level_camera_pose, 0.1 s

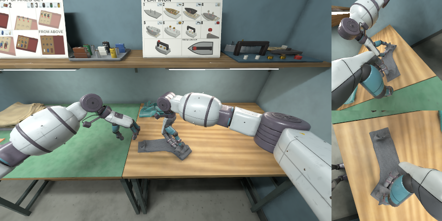R 65 573 444, 56 61 -56, -44 79 43, 23, tips 21 36 153, 30 79 154, 6 79 154. L -207 524 456, 3 100 1, -99 3 -15, 44, tips 21 -26 153, 30 -91 155, 6 -90 155. Base. Head 0 37. Camera 1403, 0 60 80, 100 0 0
R516643361556561444456579543023t500500500i500500500m500500500 L448631364503600501401503485044t500500500i500500500m500500500 B500500500 E500500

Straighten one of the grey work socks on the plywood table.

R515642363555563445455578544029t500496500i500504500m500505500 L448631364503600501401503485045
